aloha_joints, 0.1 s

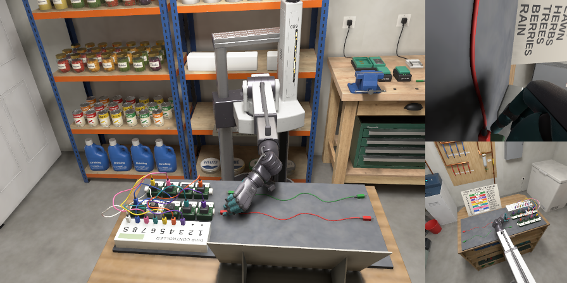R joints 8 88 143 -57 -55 4, 743 -267 32, -17 -80 -57, 98 -21 0, 8, tips 15 28 122, 15 67 123, 7 36 86, -9 32 78, -18 32 70. Torso joints 555. Base. Camera 1678 -334 925, -84 4 -54, 9 99 -7
[0.148, 1.543, 0.143, -1.003, -0.958, 0.073, 0.09, 0.015, 0.028, 0.122, 0.015, 0.067, 0.123, 0.007, 0.036, 0.086, -0.009, 0.032, 0.078, -0.018, 0.032, 0.070, 0.555, 0.000, 0.000, 0.000]

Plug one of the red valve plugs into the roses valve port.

[0.147, 1.532, 0.145, -1.011, -0.958, 0.087, 0.08, 0.015, 0.028, 0.122, 0.015, 0.067, 0.123, 0.007, 0.035, 0.086, -0.009, 0.031, 0.077, -0.018, 0.032, 0.070, 0.555, 0.000, 0.000, 0.000]
